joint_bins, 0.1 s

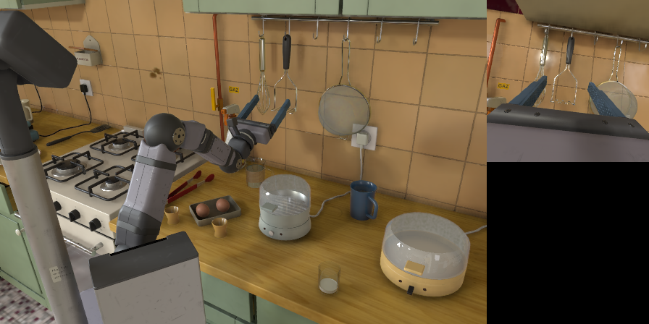R joints 58 22 110 1 -66 0, 401 -543 337, 48 -78 41, -85 -53 -1, 106. Torso joints 706. Camera -719 68 734, 82 -37 -43, -43 -90 -4

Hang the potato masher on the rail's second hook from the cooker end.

128 125 131 127 129 129 211 128
